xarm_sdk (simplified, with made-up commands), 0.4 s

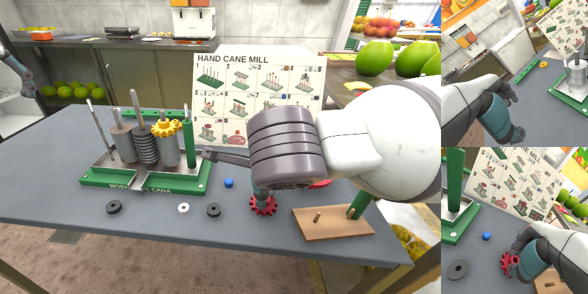R 587 -50 35, -1 0 -100, 96 -28 0, 17, tips 22 40 152, 34 76 154, 9 80 153. L 673 602 214, 1 0 -100, -97 26 -1, 62, tips 21 -17 153, 34 -99 155, 9 -99 154. Base. Head 7 36. Camera 278 11 397, 80 11 -59, 13 -99 0
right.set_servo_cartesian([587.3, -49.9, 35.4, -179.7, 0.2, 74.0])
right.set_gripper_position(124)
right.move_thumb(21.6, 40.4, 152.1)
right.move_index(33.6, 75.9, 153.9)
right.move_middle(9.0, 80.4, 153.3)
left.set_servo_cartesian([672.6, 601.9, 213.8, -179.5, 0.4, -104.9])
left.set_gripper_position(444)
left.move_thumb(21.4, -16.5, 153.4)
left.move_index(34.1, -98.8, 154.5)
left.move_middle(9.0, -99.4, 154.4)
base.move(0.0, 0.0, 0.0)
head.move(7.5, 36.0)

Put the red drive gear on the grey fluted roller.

right.set_servo_cartesian([590.2, -41.7, 68.8, -179.6, 0.2, 75.0])
right.set_gripper_position(20)
right.move_thumb(23.6, 54.3, 148.2)
right.move_index(32.4, 68.4, 151.7)
right.move_middle(8.0, 73.4, 151.3)
left.move_thumb(21.4, -16.8, 153.4)
left.move_index(33.6, -98.9, 154.5)
left.move_middle(8.9, -100.0, 154.4)
base.move(0.0, 0.1, 0.0)
head.move(7.7, 36.0)
